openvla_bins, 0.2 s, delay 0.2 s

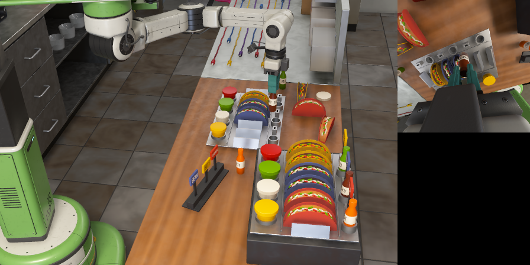R 260 -156 1792, 4 82 57, -39 54 -75, 17. Base. Camera 1917, -4 -82 -57

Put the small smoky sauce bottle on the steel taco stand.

132 138 142 127 129 130 39 128 128 128
